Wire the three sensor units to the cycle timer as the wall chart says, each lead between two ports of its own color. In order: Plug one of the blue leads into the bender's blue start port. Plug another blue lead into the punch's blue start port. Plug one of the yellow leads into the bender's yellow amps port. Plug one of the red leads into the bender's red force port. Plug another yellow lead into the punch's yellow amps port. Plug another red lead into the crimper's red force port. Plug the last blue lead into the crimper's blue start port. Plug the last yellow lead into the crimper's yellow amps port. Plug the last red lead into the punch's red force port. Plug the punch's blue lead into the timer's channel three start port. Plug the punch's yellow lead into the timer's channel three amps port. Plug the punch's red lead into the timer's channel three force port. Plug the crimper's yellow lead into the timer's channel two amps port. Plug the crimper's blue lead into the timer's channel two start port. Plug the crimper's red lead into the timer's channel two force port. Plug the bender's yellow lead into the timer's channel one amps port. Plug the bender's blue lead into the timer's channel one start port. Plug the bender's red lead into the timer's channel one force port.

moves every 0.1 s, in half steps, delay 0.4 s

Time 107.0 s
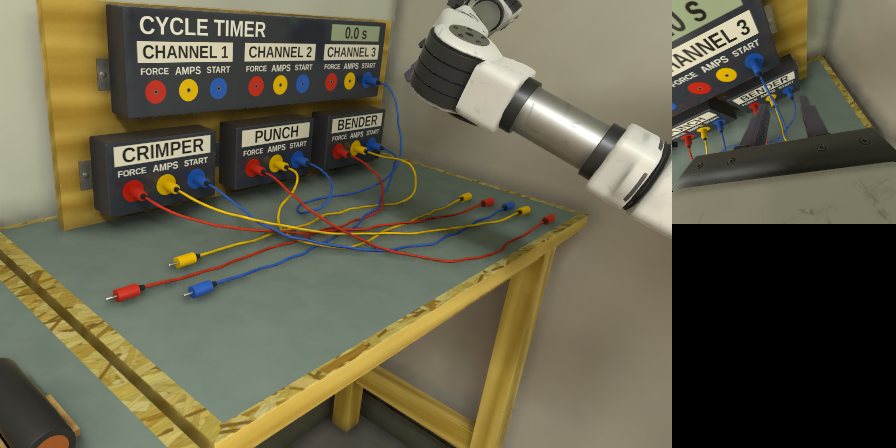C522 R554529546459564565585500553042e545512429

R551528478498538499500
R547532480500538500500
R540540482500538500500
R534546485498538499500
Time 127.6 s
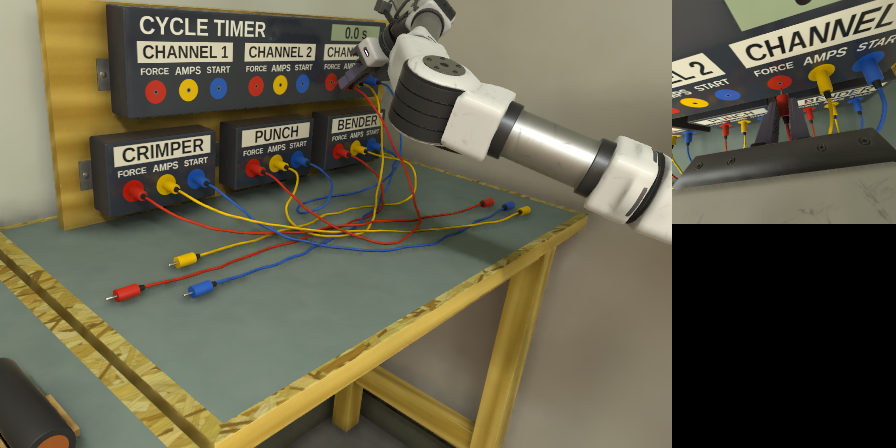C522 R514534536442564551567500575015e538521420

R480500520
R480500520502500501500
R477500520
R483502517505500504500
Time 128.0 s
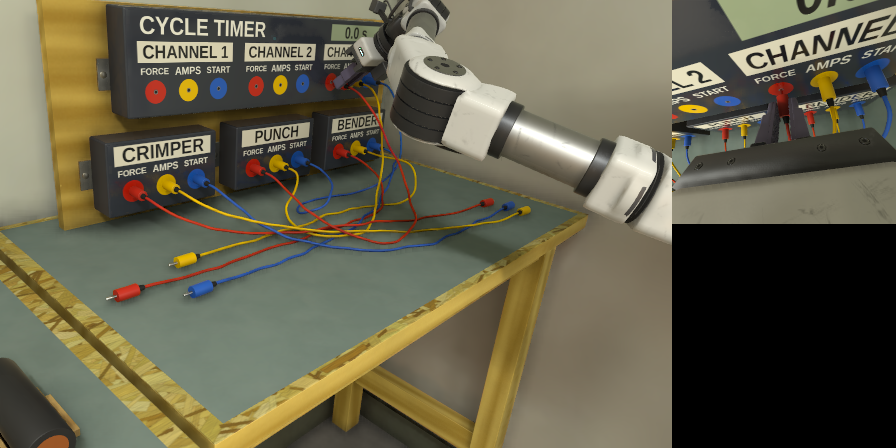C522 R512534538443564551567500575015e539522421

R485502514
R495504506503502503500
R501504498502502501500
R504504498500500500500
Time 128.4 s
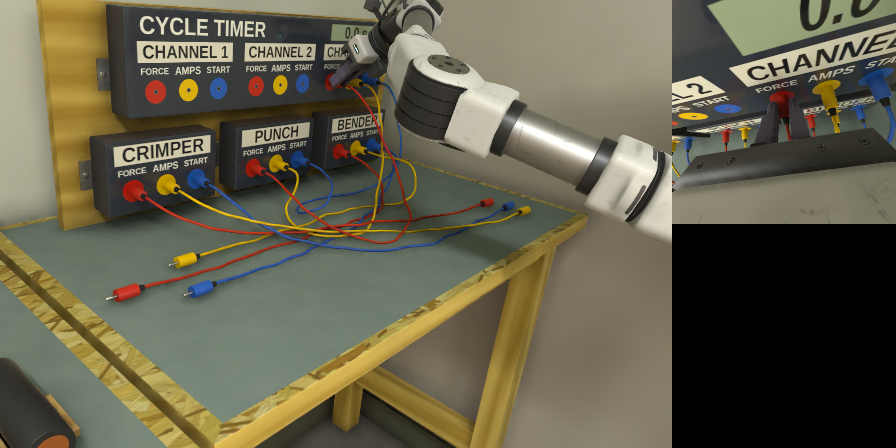C522 R510534539443565550566500575016e540522424

R504504498
hold
hold
R504504498498500499511
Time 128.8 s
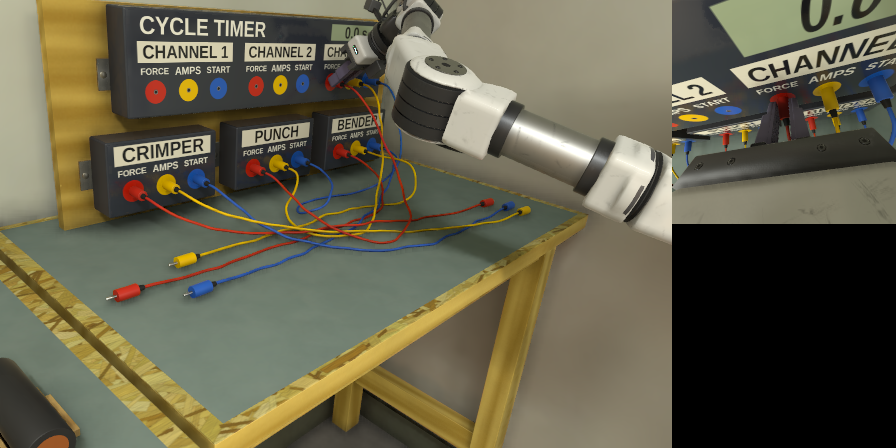C522 R509534540442564551567500575015e539522423

hold
hold
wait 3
R508492494500500500516
R523482480
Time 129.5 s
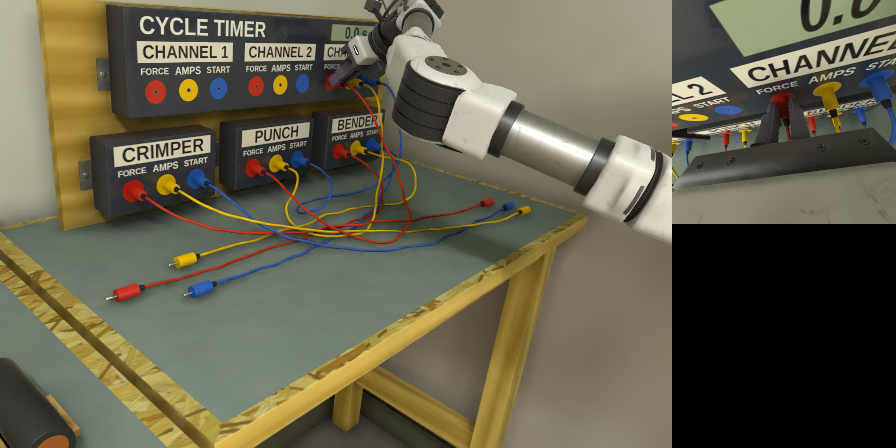C522 R510534540442563551566500575017e539522423

R545470467501504498500
R567464460501510498500
R585474463498518499500
R598490477498528499500
